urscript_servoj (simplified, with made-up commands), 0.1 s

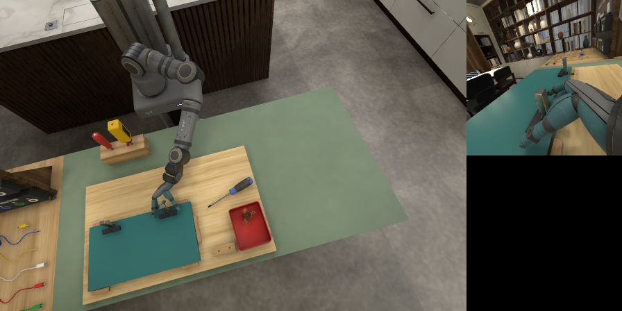R joints -56 85 -68 89 4 10 153, 667 -25 919, 86 -1 -51, 1 -100 3, 60, tips 13 -10 103, 13 88 104, 5 37 62. Torso joints 583. Base. Camera 919 245 1774, -43 4 -90, 25 96 -8
servoj([-0.9818, 1.4905, -1.1896, 1.5499, 0.0734, 0.1712, 2.6692])
rq_move(66)
set_thumb([0.013, -0.010, 0.103])
set_index([0.013, 0.088, 0.104])
set_middle([0.005, 0.037, 0.062])
set_torso([0.583])
set_base([0.000, 0.000, 0.0000])

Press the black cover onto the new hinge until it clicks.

servoj([-0.9811, 1.4872, -1.1904, 1.5492, 0.0720, 0.1726, 2.6670])
rq_move(65)
set_thumb([0.013, -0.010, 0.104])
set_index([0.013, 0.089, 0.104])
set_base([0.000, 0.000, 0.0002])
